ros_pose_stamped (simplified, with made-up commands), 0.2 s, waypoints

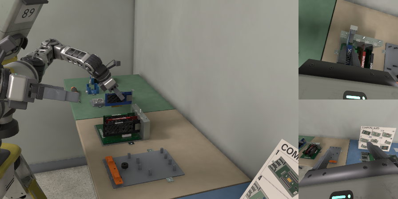R 337 -254 418, 83 48 -29, 54 -81 22, 110. L 380 405 154, 55 23 -80, 39 -92 0, 12. Base. Camera 542 -867 665, -2 93 -38, 100 4 5
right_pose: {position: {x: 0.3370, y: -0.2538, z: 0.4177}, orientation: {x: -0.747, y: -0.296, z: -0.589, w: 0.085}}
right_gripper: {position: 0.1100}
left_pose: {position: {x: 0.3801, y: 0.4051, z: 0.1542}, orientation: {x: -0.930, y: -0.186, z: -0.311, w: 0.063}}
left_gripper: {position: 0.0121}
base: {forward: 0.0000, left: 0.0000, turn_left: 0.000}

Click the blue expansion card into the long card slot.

left_pose: {position: {x: 0.3824, y: 0.4055, z: 0.1229}, orientation: {x: -0.930, y: -0.186, z: -0.310, w: 0.062}}
left_gripper: {position: 0.0002}
